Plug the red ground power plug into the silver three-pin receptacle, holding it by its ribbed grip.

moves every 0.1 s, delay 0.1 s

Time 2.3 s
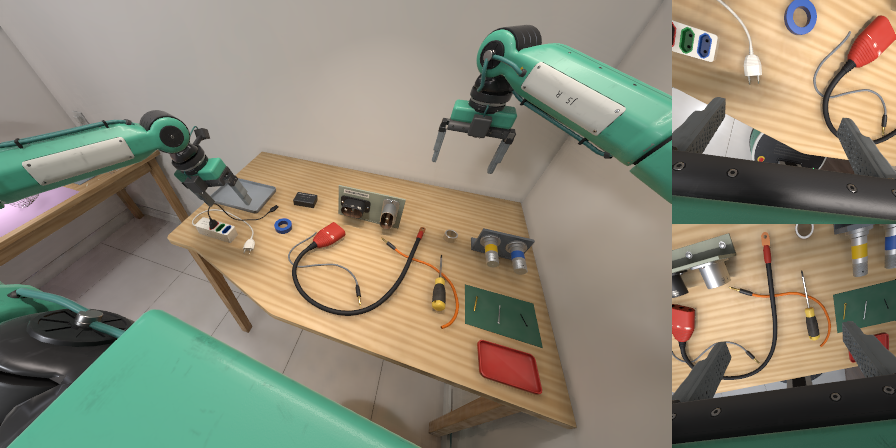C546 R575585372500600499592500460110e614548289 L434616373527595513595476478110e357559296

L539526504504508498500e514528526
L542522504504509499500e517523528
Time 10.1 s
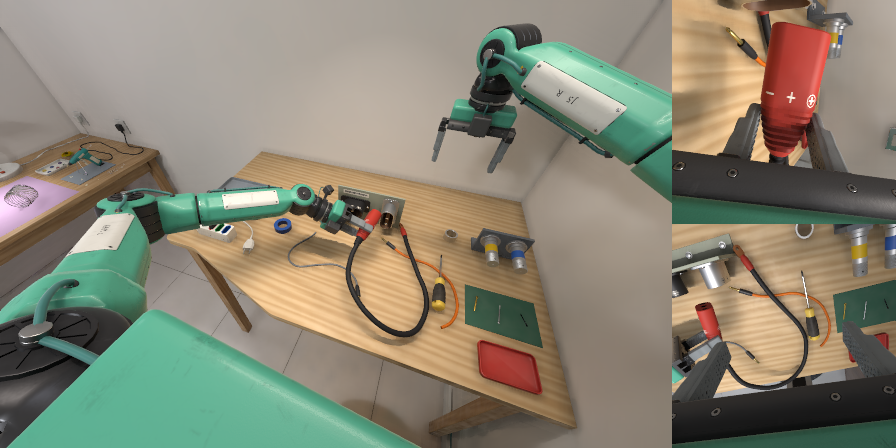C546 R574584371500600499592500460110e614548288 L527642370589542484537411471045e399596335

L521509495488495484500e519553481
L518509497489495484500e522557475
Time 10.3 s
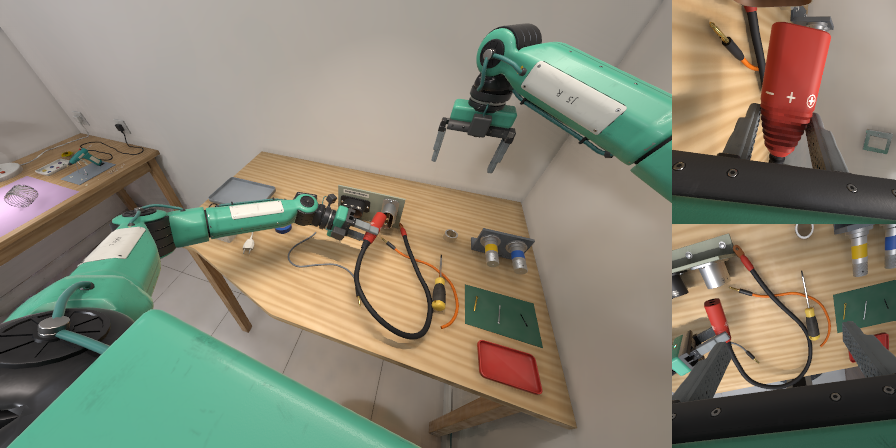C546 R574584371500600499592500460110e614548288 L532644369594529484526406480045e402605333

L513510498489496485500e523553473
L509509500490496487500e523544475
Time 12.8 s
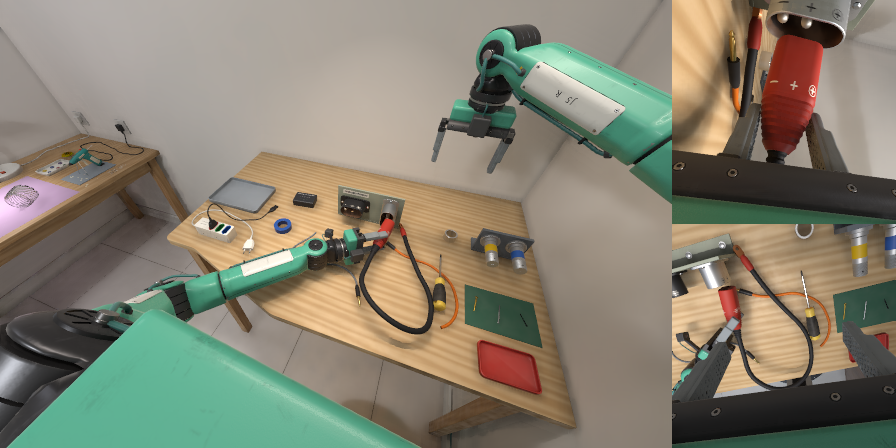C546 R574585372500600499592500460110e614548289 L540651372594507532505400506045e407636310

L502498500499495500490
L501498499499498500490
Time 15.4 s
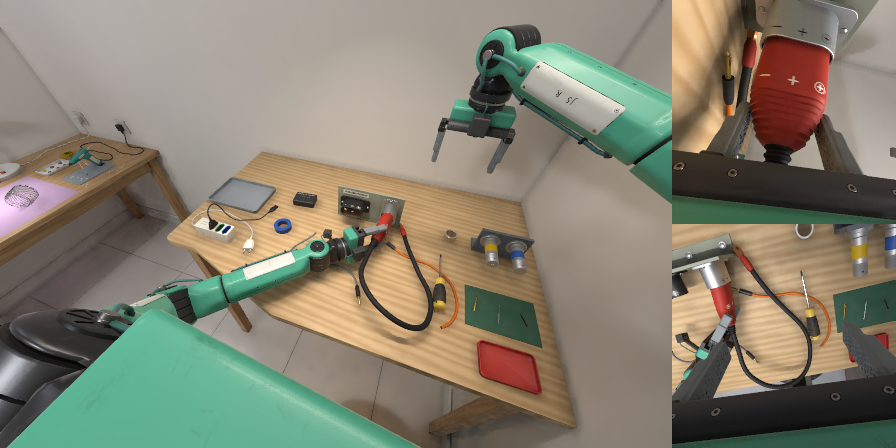C546 R574585372500600499592500460110e614548289 L540650376591505541502400507063e409638308

L506498500499494500500
L506497501499494500500
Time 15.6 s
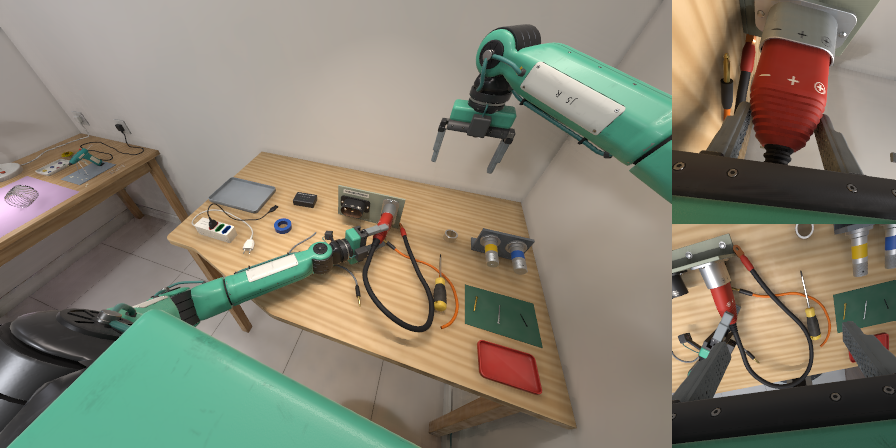C546 R574585371500600499592500460110e614548289 L541650377589504545501400506063e411640307

L506498502500495499500
L505498502500496499500
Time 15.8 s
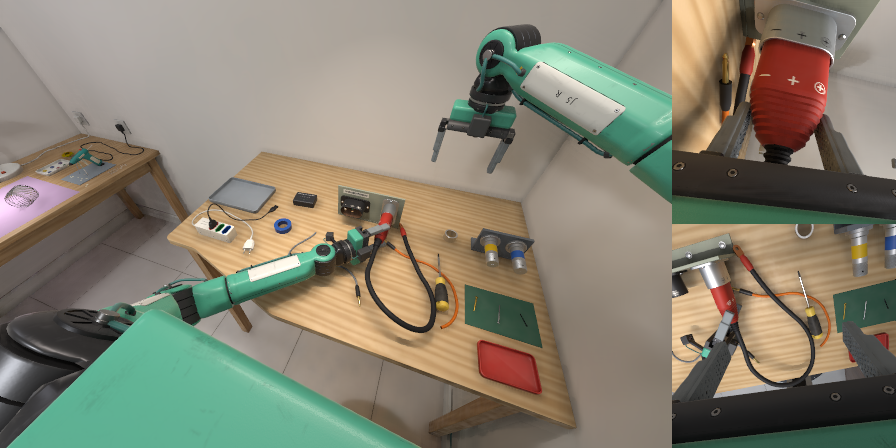C546 R574585372500600499592500460110e614548289 L542650377587505549502400507063e411639309

L504498502
L503498503
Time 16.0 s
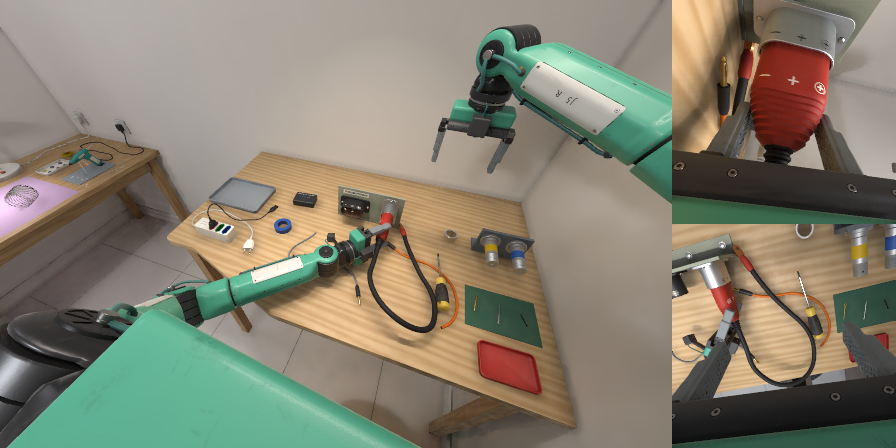C546 R574585371500600499592500460110e614548289 L543650378586504552501400506063e413640308

L503498504
hold
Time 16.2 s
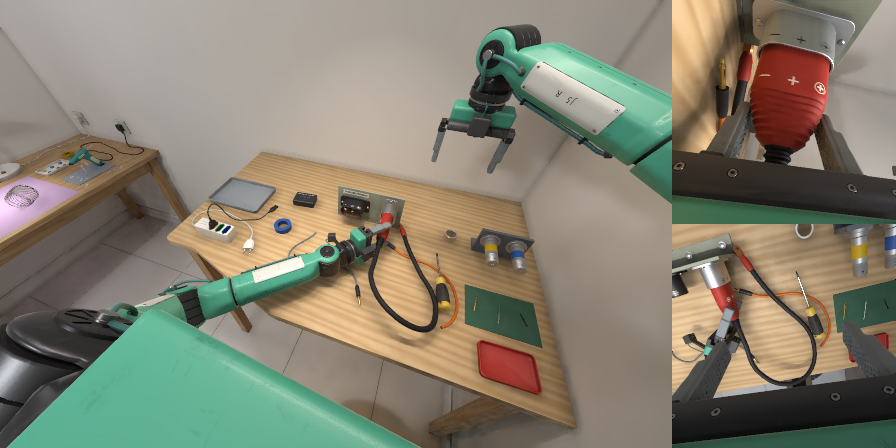C546 R574585372500600499592500460110e614548289 L544650379585504552501400507063e413640309

L502498502
hold
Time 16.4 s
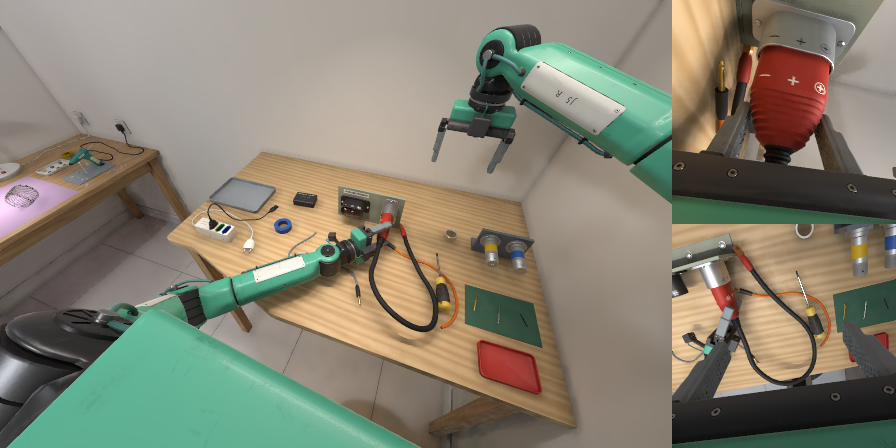C546 R574584372500600499592500460110e614548289 L544650379585504552501400507063e414640309

hold
L502498502
L503497506
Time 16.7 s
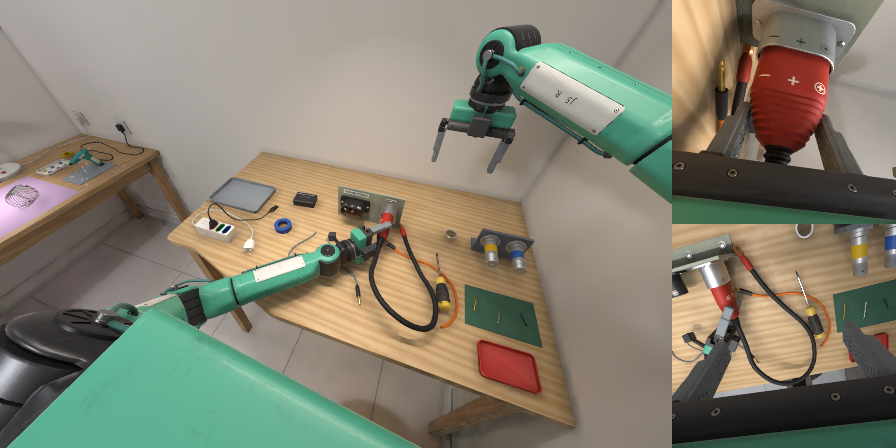C546 R574584372500600499592500460110e614548289 L544650379585504552501400507063e414640309

L504497511499499500500
L505497514500498500500
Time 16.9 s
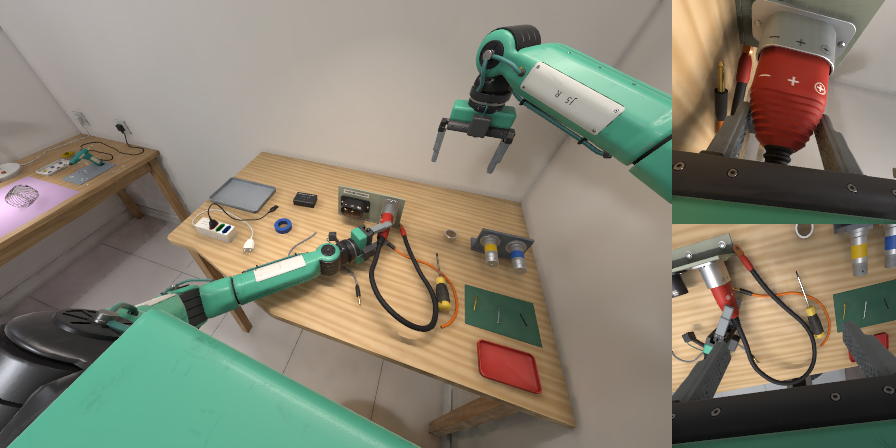C546 R574584372500600499592500460110e614548289 L544650380585504552501400507063e414640310

L504497515
L504497515500497500500
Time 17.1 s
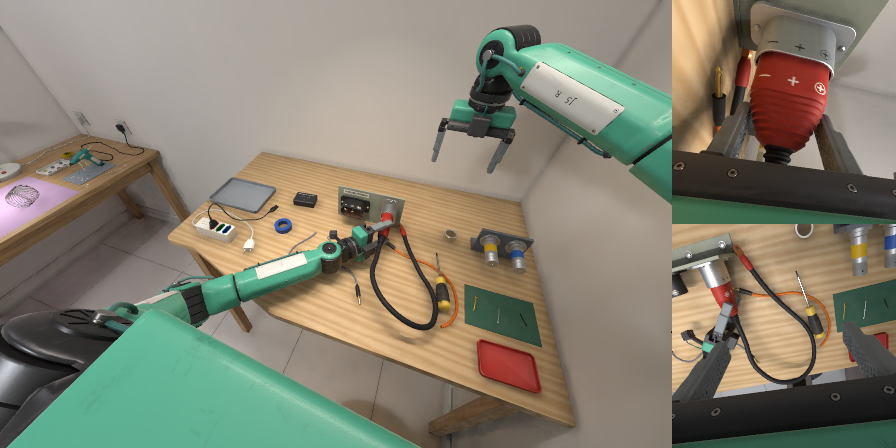C546 R574584372500600499592500460110e614548290 L545650382585504552501400507063e415639312

L504496518
L505497520
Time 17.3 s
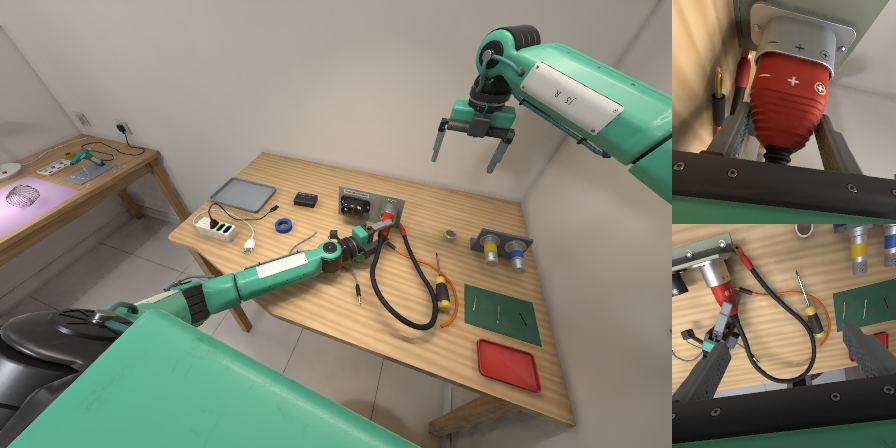C546 R575584372500600500592500460110e614548291 L545650383585505552501400507063e416639313

L505497520
L505497520
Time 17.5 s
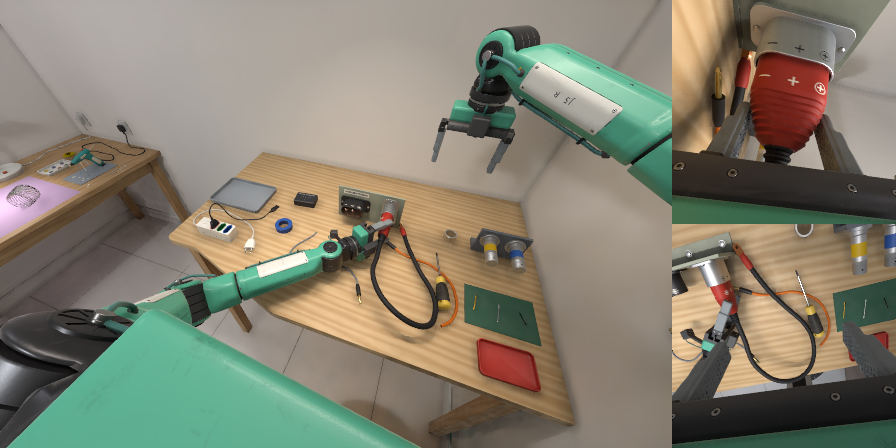C546 R575584373500600500592500460110e614548291 L546650383585505552501400507063e417639314

hold
hold
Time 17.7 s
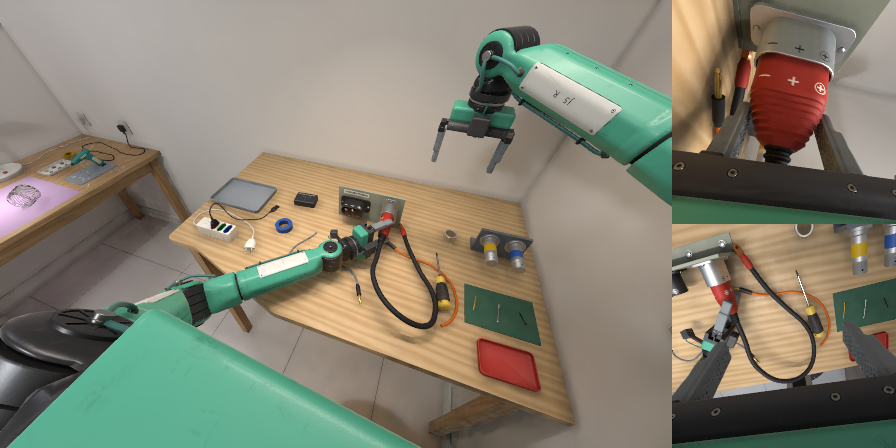C545 R575584373500600499592500460110e614548291 L546650384585505552501400507063e417639314

hold
L505497521
L506497522
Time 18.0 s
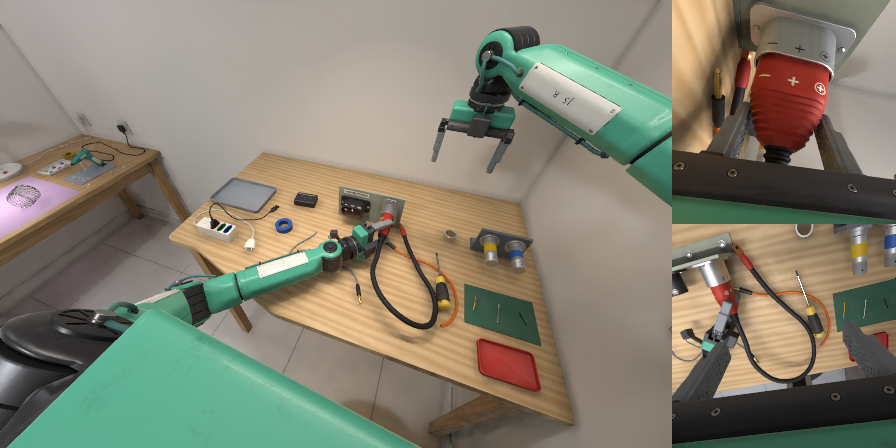C545 R575584373500600499592500460110e614548291 L546650384585505552501400507063e417639314

hold
L505496520
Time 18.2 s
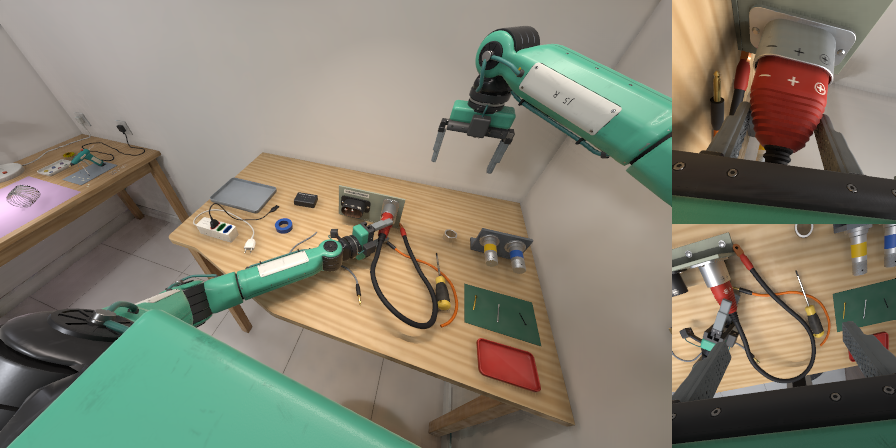C546 R575584373500600499592500460110e614548291 L546650384585505552501400507063e417639314

L505496519
L505496520
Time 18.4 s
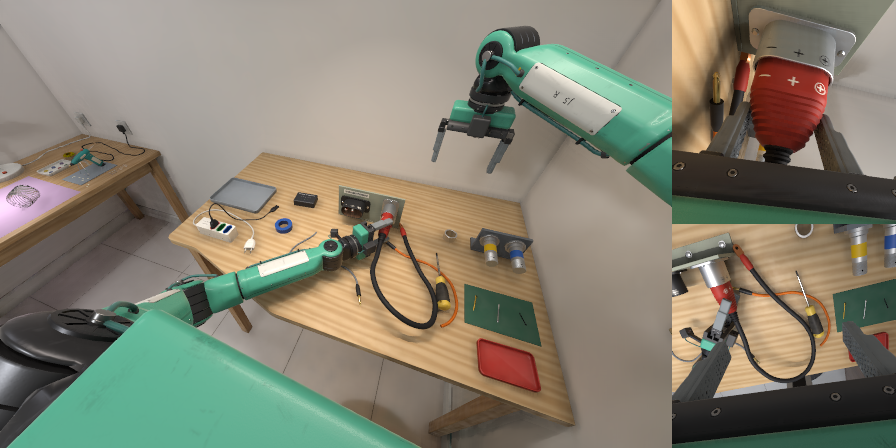C546 R575584373500600499592500460110e614548291 L546650384585505552501400508063e417639314

hold
hold
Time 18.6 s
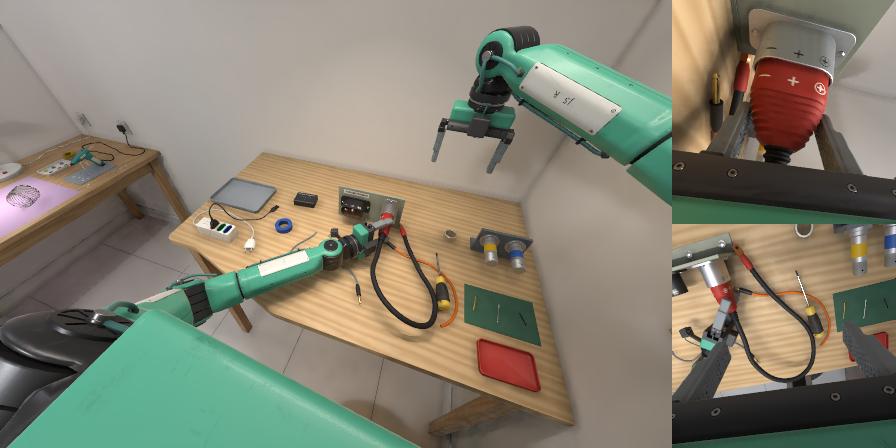C546 R575584373500600499592500460110e614548291 L546650385585505552501400508063e417639314

L505496519
L505496520
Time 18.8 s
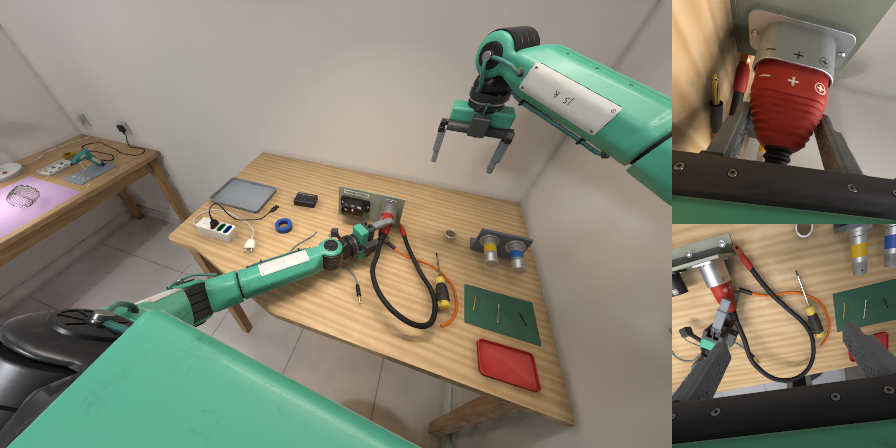C546 R575584373500600499592500460110e614548291 L546650385585505552501400508063e417639314

L505496520
L505496520
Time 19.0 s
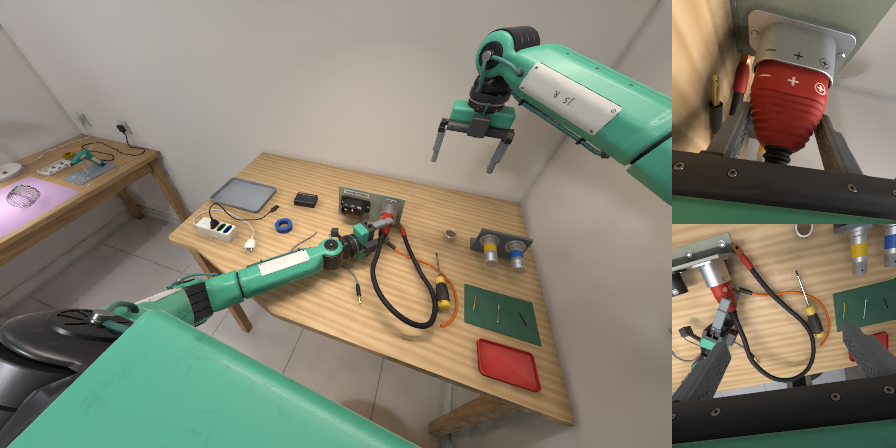C546 R575584373500600499592500460110e614548291 L546650385585505552501400508063e418639315

L505496519
L505496520
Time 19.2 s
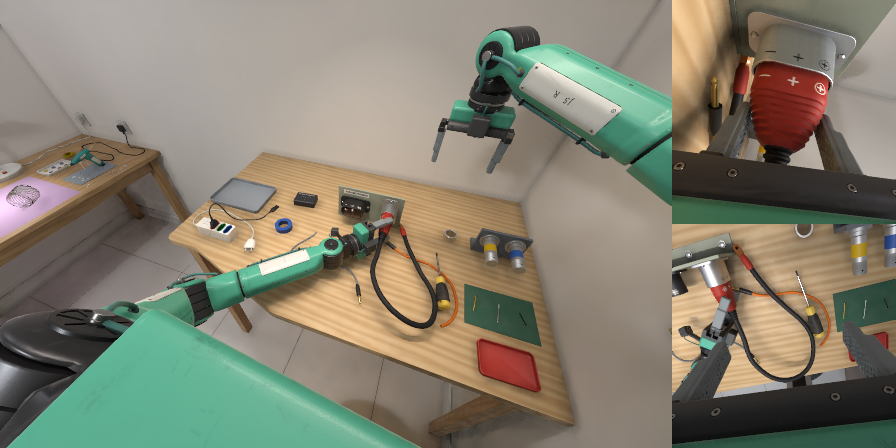C546 R575584373500600499592500460110e614548291 L546650386585505552501400507063e418639315

hold
hold
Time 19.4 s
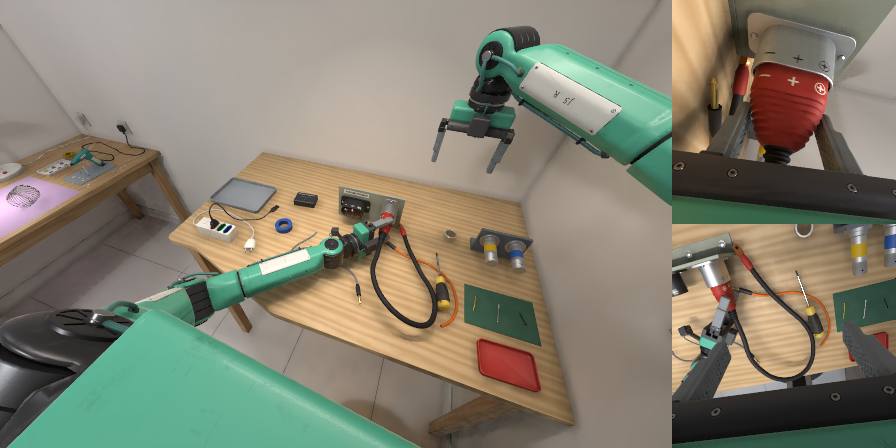C546 R575584373500600499592500460110e614548291 L546650386585505552501400508063e418639315

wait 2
L505496519
L505496520
